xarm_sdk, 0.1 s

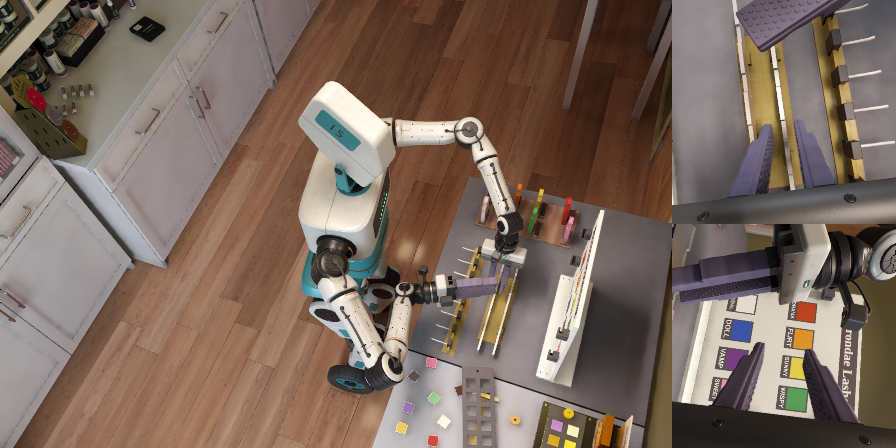R 488 -106 202, 95 30 0, 0 0 100, 48. L 502 -38 68, -4 -34 -94, -99 14 0, 26. Base. Camera 462 -985 1897, -24 50 -83, 96 25 -13
right.set_servo_cartesian([487.8, -106.0, 202.4, 90.1, -0.2, 107.4])
right.set_gripper_position(319)
left.set_servo_cartesian([501.9, -37.6, 68.2, -179.8, -20.0, -98.0])
left.set_gripper_position(174)
base.move(0.0, 0.0, 0.0)

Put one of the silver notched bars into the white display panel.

right.set_servo_cartesian([487.9, -106.1, 202.4, 90.2, -0.2, 107.4])
left.set_servo_cartesian([502.8, -38.0, 61.2, -180.0, -19.9, -97.7])
